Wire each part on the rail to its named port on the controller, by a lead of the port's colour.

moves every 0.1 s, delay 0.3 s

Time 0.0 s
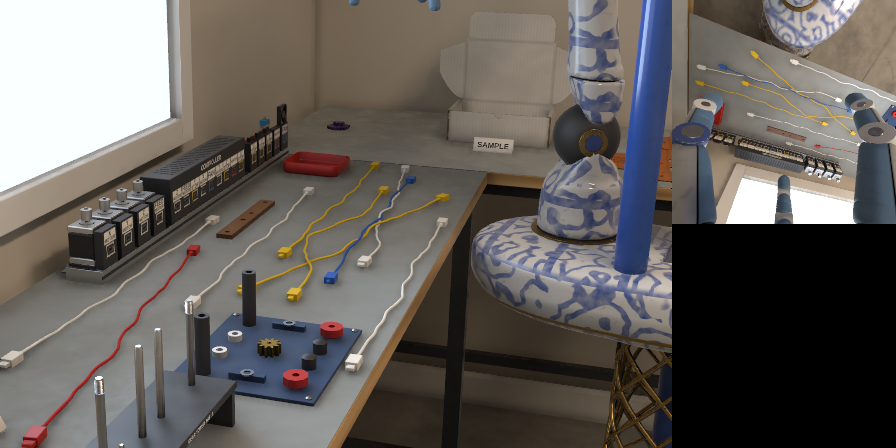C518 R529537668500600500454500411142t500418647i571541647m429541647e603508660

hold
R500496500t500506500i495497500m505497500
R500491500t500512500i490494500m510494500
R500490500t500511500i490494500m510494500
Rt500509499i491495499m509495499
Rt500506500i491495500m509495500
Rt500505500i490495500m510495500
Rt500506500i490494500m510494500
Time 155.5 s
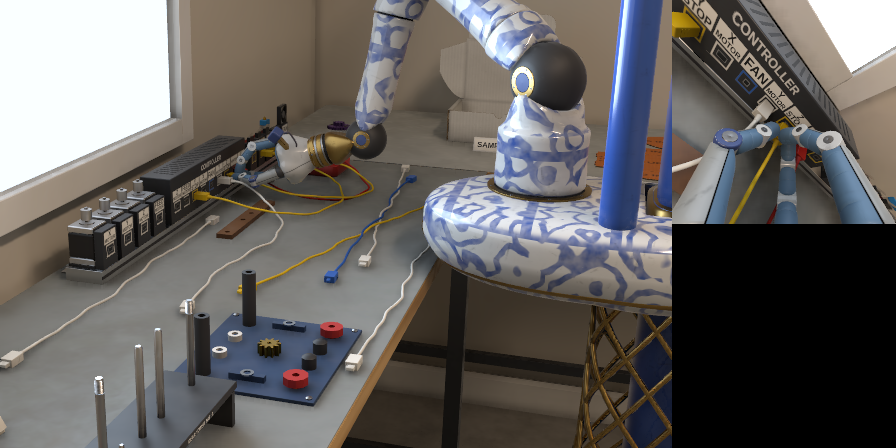C518 R458620693408533523513470594004t500486646i502500640m492511645e538522678

R495497501
hold
R495500501
hold
hold
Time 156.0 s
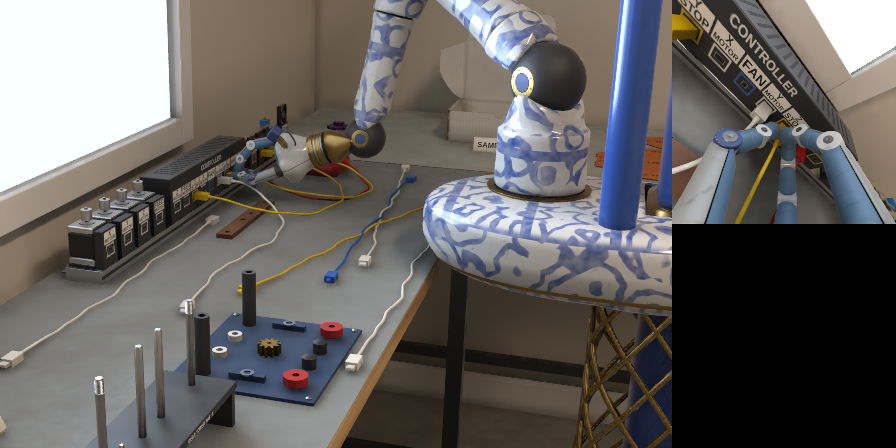C518 R457620693408533523513470594004t500486646i502500640m492511645e538521678

hold
R495502501
R493504502
R493501502
R493499502
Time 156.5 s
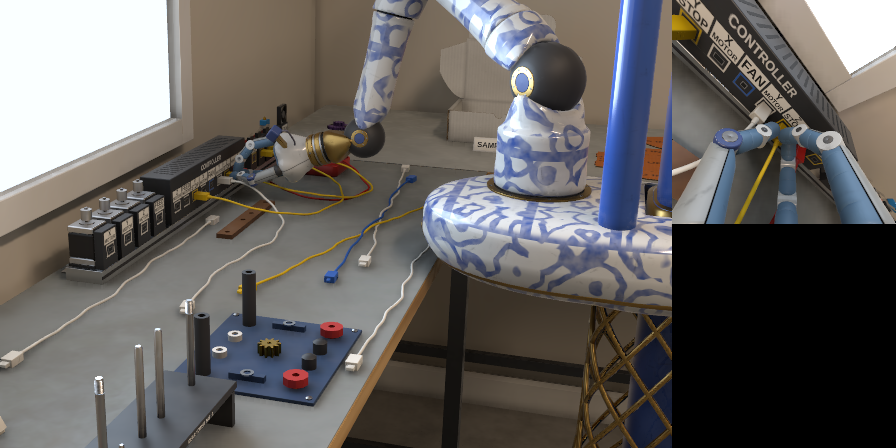C518 R457620693408533523513470594004t500486646i502500640m492511645e538521678

R493501502
R494504501
R494503501
R494500501499499499500
R496499501498499494500
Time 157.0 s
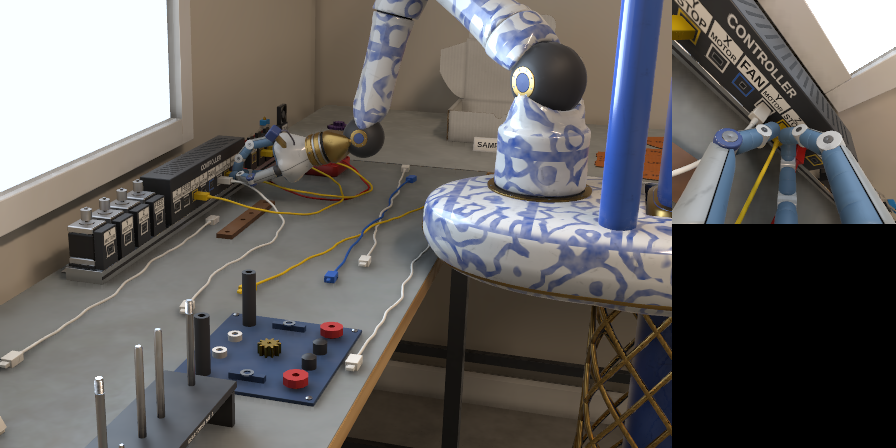C518 R457620693408533523513470594004t500486646i503500640m492511645e538521678

R498499500497500489500
R500499499496500485500
R501499499495500484500
R501499499497500489500
Rt500513494i493497496m512486491
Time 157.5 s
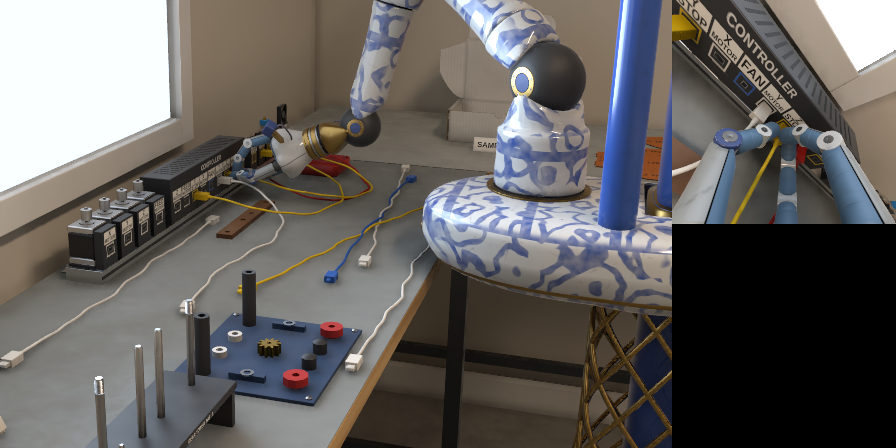C518 R457620693413545521509472596005t500486646i503501641m492511645e539515674

Rt500514493i491496495m514485490
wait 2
R501501500t500512493i493497495m513488490
R500501500t500505497i501502500m505493496
Rt500496500i511507504m495499500
R500500500t500493500i514509505m491501501
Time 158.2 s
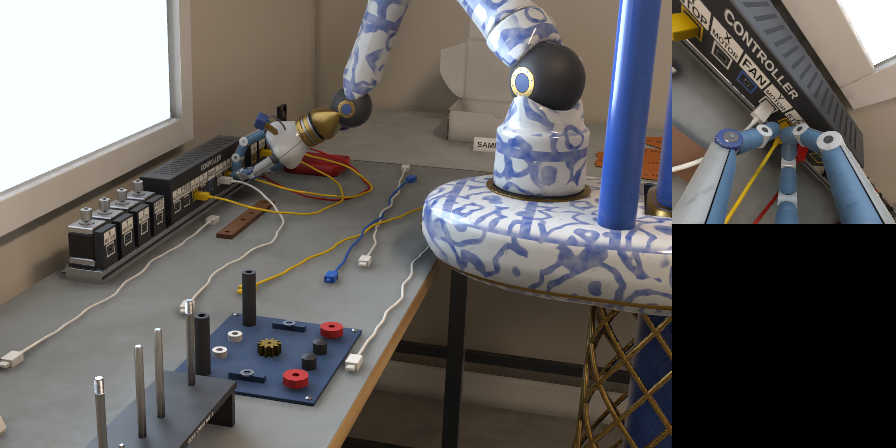C518 R457620693418554520506474596005t500486646i504501642m492512646e539511671

R501500500t500493501i513508505m490501502
R502500500m490500502
R503499499i503502501m490498501
R505497499m491498500
R509493497m493499500
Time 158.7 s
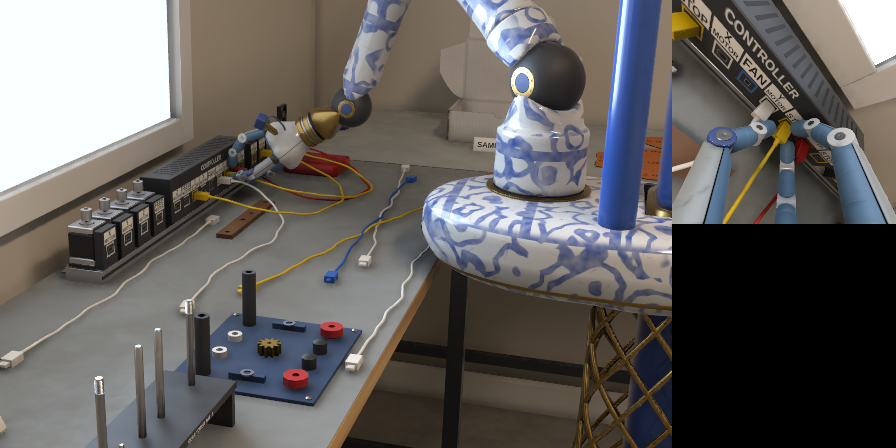C518 R457620693418554520506474596022t500480646i516509646m486512646e539511671

R513489495500499500500
R516487491500497501500m501501501
R517488485500493501500t500501500m504501500
R518491477501489502500m505500500
R517494470502484503500e512494501
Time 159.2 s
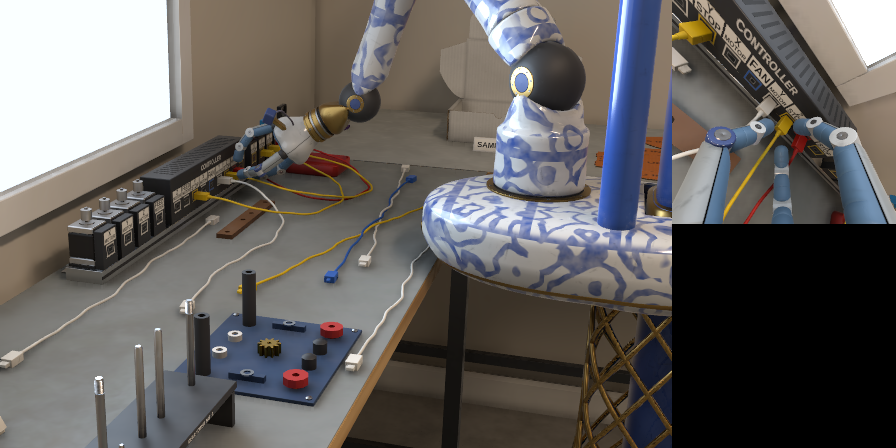C518 R462616691418554519505474596030t500478647i518510647m476510647e542508670

R517495466502481503500m502500500
R517497465502480503500
R517498464502480503500
R516498464501480503500
R516498463501480503500
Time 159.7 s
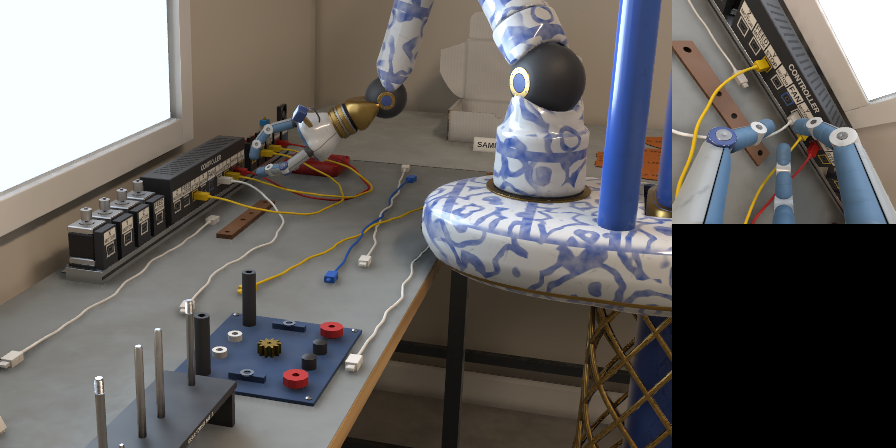C518 R471612675413550497480470593026t500479647i518511647m481511647e550503670

R516499464502480502500
R516500463502479501500
R516500463502479501500
R516500463502479501500
R516500463502479500500
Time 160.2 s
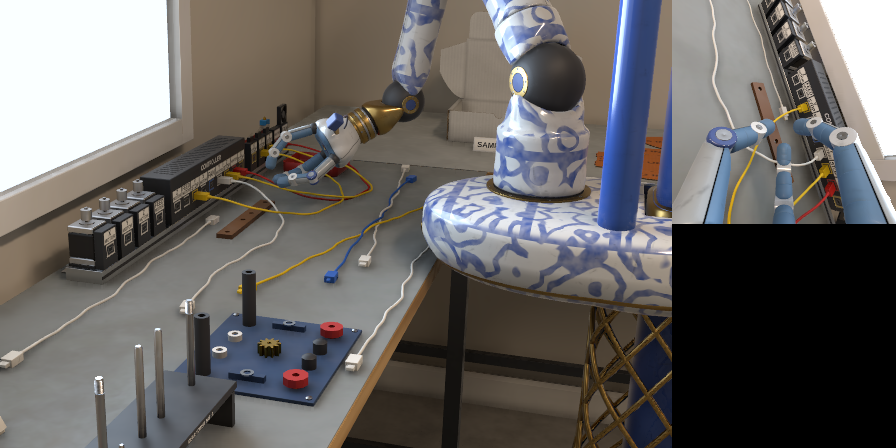C518 R479611657416547472454466582026t500479647i518511647m481511647e553503671

R515500463502479500500
R515501463502480501500
R516502461502480501500
R517504459503480500500
R518508458504480499500
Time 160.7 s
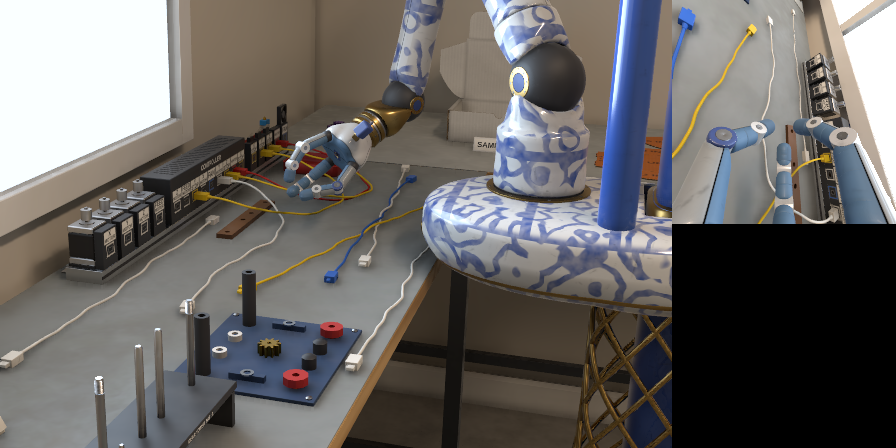C518 R487611637431548446428463559026t500479647i518511647m481511647e551502670

R519511456504480499500
R519512455504480499500
R518513455505480500500
R514515462505481500500
R510516470504483500500
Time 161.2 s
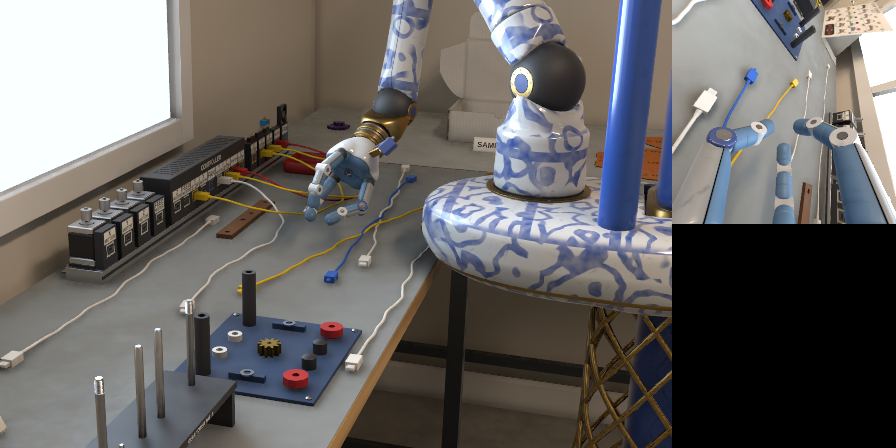C518 R497615614453552428413460528026t500479647i518511647m481511647e545503666

R505514481503487500500
R501510490502492500500
R500505496501496500500
hold
hold
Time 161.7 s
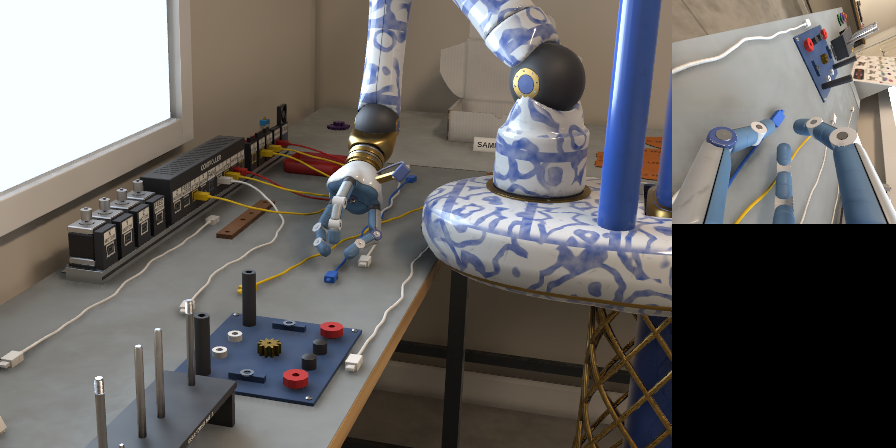C518 R503623598475557422409459499026t500479647i518511647m481511647e534508662

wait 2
R498501496500499500500
R497503492
R496506487500498500500
R496509486
R497510489500499500500
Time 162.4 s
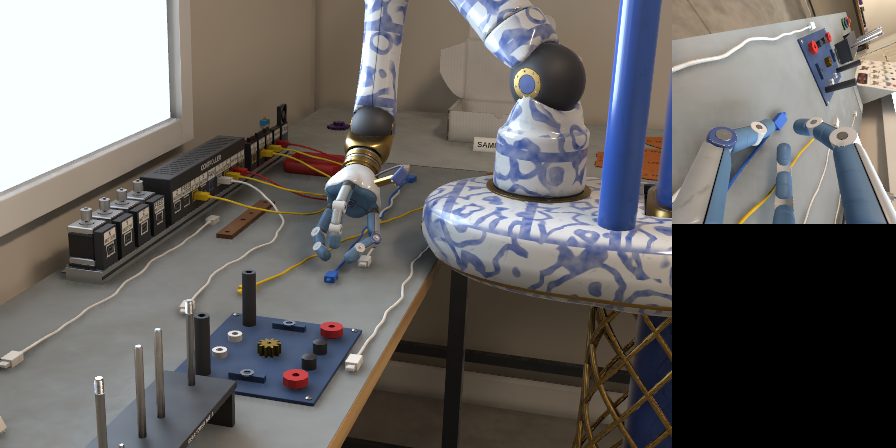C518 R502624597477557421409459496026t500479647i518511647m481511647e532509661

R499511494
R500509498
R500506500
R499505500t500496501
R498505500t500495502m498497500
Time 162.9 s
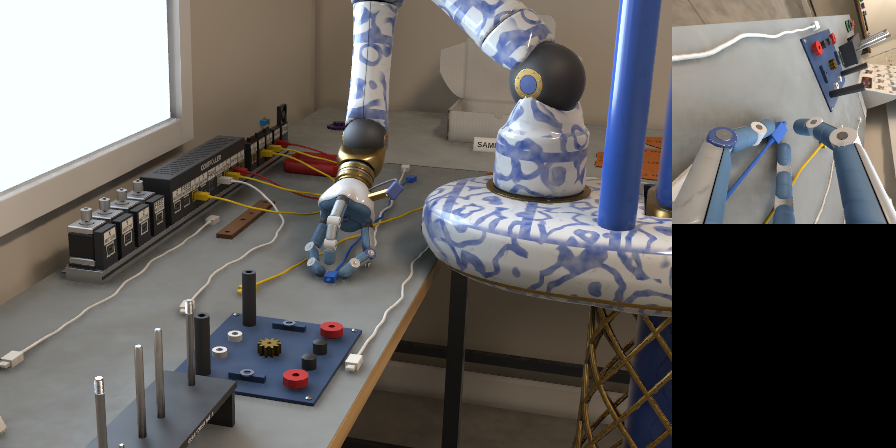C518 R501628591479557421409459494025t500480646i518511647m482511647e526514662

R498504500501500500500t500493502
Rt500492503m497496501
Rm496496501
R498504501t500496503i497498500m499496501
R498505501t500500503i496497500m502496501
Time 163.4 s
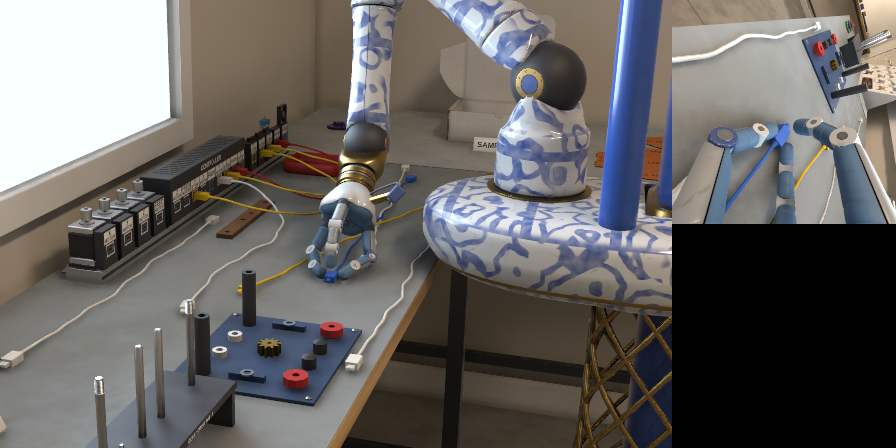C518 R501629591479557420409459494023t500483645i518511647m484512646e526515662

R498506501t500501502
R498506500t500498501i497498499m501496499
R498506500t500499499i494497496m504494496
Rt500502498i491495494m508491494
Ri492496495
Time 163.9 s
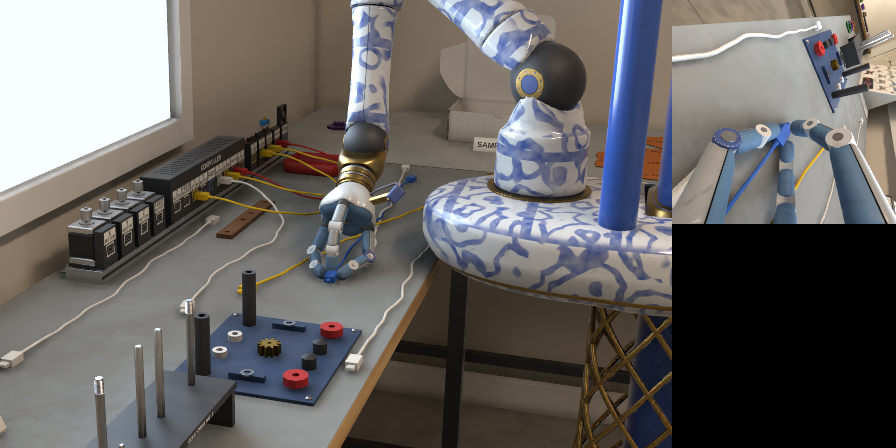C518 R501629591480557420409459494016t500487645i515508647m487512647e526516662

R497501501t500502500
R497497501i498499500
R498489501
R500481500t500505498
R501477500t500504499i502501502m502494499
